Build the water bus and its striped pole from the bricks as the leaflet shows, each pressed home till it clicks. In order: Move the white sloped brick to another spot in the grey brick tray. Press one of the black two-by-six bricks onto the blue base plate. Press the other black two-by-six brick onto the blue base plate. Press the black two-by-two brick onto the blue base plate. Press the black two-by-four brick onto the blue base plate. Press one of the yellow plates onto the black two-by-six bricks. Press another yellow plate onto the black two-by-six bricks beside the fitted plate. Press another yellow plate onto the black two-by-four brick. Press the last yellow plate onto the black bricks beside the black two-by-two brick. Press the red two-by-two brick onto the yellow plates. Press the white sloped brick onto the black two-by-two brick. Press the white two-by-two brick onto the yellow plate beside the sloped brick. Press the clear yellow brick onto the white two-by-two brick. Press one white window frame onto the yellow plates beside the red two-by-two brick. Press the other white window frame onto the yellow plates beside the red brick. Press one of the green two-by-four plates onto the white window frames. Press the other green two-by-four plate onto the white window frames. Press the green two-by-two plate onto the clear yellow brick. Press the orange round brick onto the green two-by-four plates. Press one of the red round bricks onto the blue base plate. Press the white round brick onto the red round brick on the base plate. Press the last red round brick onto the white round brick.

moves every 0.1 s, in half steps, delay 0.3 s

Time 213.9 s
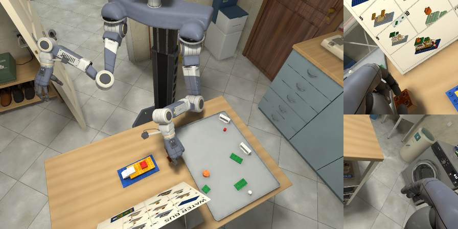C555 R349700421500600500465500406096t515488623i521606624m504606625r487607622l472604602e418685429 L503725340501600500450501587008t517469607i518438608m507455563r490457556l478459551e536712417

L399486474498504502500
L404486475498504500500
L415490479500504500500
L430496483
L449506487498502502500
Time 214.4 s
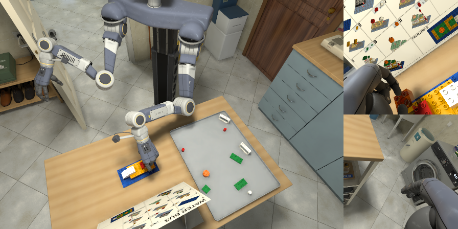C555 R348700421500600500465500406096t515488623i521606624m504606625r487607622l472604602e418685429 L474722332501600499453501588007t517469607i519438608m507455563r490457556l478459551e520701403

L466516492t501495497i500506497m500500499
L485518497t501495498i500505498
L496514499500502500500t501496498i500504498m500500501r500501501
Ll501500501
Lm500501503r500501502
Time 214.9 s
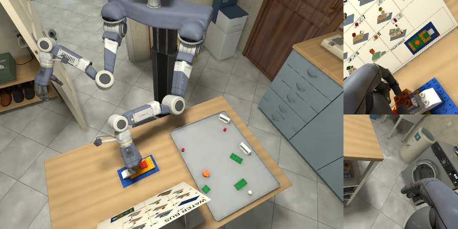C555 R348700421500600500465500406096t515488623i521606624m504606625r487607622l472604602e417685429 L458724328501600500455501589008t518469607i518438608m507455563r490457556l478459551e507692399

L505498503498500500500l501501502
hold
L502500502
hold
hold
